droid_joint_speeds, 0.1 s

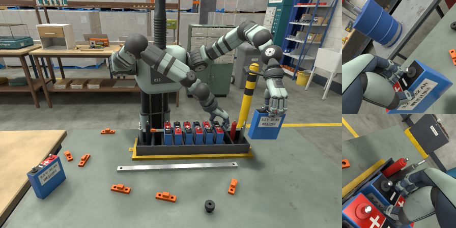R joints 120 -6 51 87 12 -18 -57, 457 158 114, -4 0 -100, 22 98 -1, 24, tips 13 21 104, 18 57 105, 4 57 105, -10 57 102. L joints 138 35 42 82 43 -20 -51, 617 252 258, 0 0 -100, -97 25 0, 24, tips 12 -22 104, 19 -58 105, 3 -58 105, -10 -59 102. Torso joints 785. Base. Camera 1097 -266 572, -84 27 -47, 30 95 2

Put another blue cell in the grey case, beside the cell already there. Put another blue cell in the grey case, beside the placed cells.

[-0.01, -0.01, -0.01, -0.01, 0.00, 0.00, 0.00, 0.89, 0.000, 0.000, 0.000, 0.000, 0.000, 0.000, 0.000, 0.000, 0.000, 0.000, 0.000, 0.000, -0.01, 0.00, 0.00, -0.02, -0.01, -0.01, -0.01, 0.90, 0.000, 0.000, 0.000, 0.000, 0.000, 0.000, 0.000, 0.000, 0.000, 0.000, 0.000, 0.000, 0.000, 0.000, 0.000, 0.00]
